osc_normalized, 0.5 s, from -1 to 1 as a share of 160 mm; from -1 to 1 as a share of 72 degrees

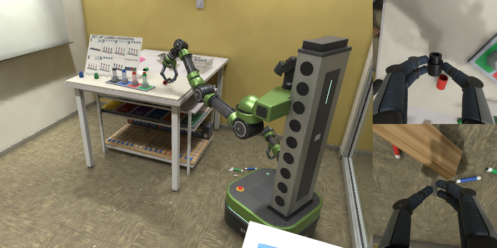R 352 -456 162, 0 0 -100, 63 78 0, 6, tips 0 -12 146, 12 11 147, -12 11 147. L 755 246 824, 3 0 -100, 60 80 1, 25, tips 0 21 145, 12 -20 146, -12 -20 146. Base. Camera -785 1303 1437, 70 -55 -45, -61 -79 2

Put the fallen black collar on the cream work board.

[0.000, 0.000, 0.000, 0.000, 0.000, 0.000, 1.00, 0.000, 0.000, 0.000, 0.000, 0.000, 0.000, 0.000, 0.000, 0.000, 0.001, 0.015, -0.009, 0.000, 0.000, 0.000, 0.84, 0.000, 0.000, 0.000, 0.000, 0.000, 0.000, 0.000, 0.000, 0.000, 0.000, 0.000, 0.000]
